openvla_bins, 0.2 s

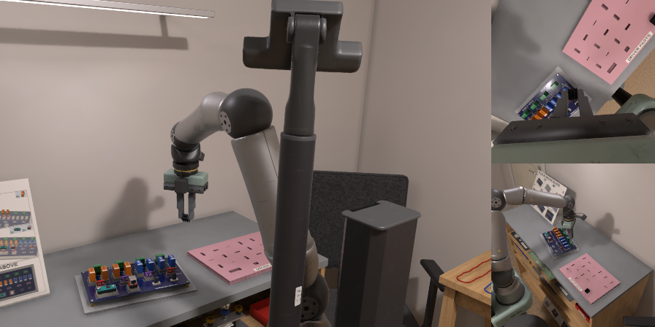R -163 139 1250, -3 96 29, 97 10 -21, 17. Base. Camera 625, 4 -97 -25

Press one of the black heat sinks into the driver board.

117 132 107 89 93 124 0 128 128 128
